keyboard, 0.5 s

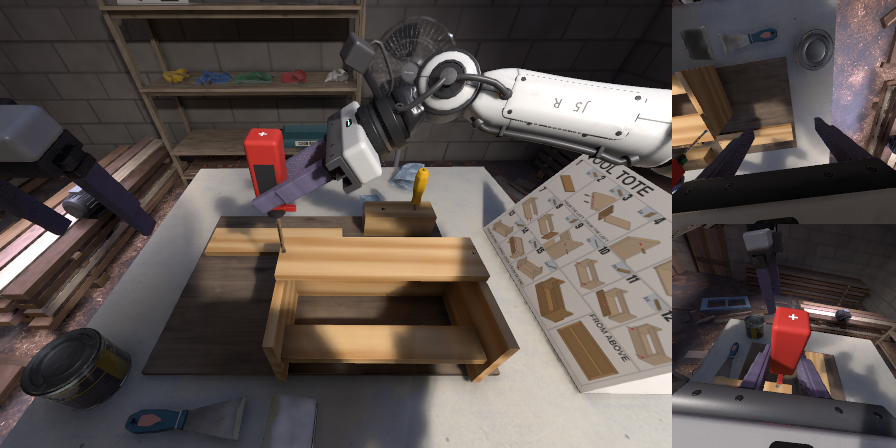R -100 219 305, -85 53 0, 0 -2 100, 42. L -326 240 259, 0 96 26, -100 0 1, 112. Base. Head 0 43. Camera 530, 0 68 73, 100 0 0

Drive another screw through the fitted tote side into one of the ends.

R> f3 s1 x10
